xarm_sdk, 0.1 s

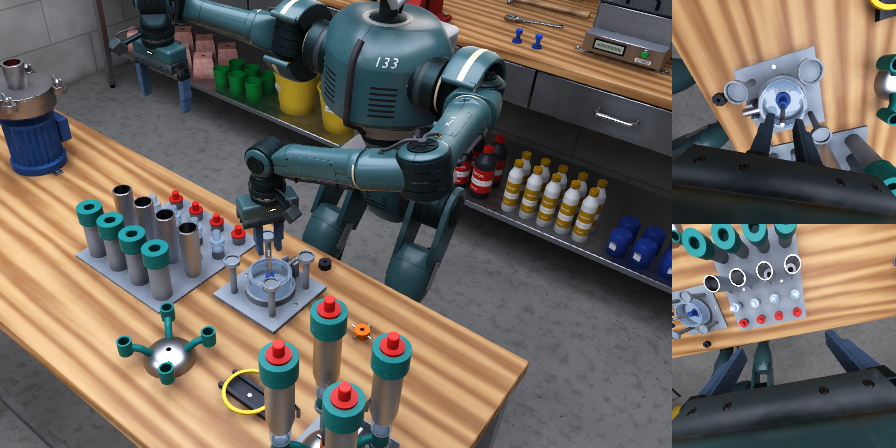R 340 -337 319, 0 0 -100, 0 -100 0, 110. L 402 -7 127, -1 -1 -100, 87 -50 0, 27. Base. Camera 1140 658 949, -65 -45 -61, -59 81 4
right.set_servo_cartesian([339.8, -337.2, 319.2, -179.9, 0.0, 0.0])
right.set_gripper_position(850)
left.set_servo_cartesian([401.5, -6.5, 126.8, 180.0, 0.7, 60.0])
left.set_gripper_position(205)
base.move(0.0, 0.0, 0.0)

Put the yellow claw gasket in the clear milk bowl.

right.set_servo_cartesian([339.9, -337.2, 319.2, -179.9, 0.1, 0.0])
left.set_servo_cartesian([418.2, 4.9, 165.8, 180.0, 1.8, 67.0])
left.set_gripper_position(244)
